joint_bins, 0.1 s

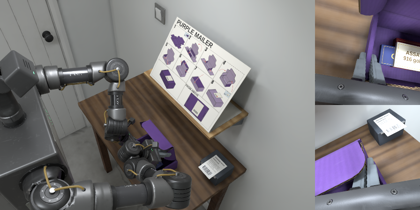R joints 72 15 -125 114 43 -101 -91, 537 -87 148, 83 -12 -55, -17 -98 -5, 2. L joints 86 -4 -135 112 -69 -47 38, 463 100 54, 54 5 -84, 9 -100 0, 9. Torso joints 815. Base. Camera 181 -644 1212, 32 59 -74, 88 -48 0

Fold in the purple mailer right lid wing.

130 145 125 137 120 163 113 0 128 128 128 128 128 128 127 0 128 128 128 128
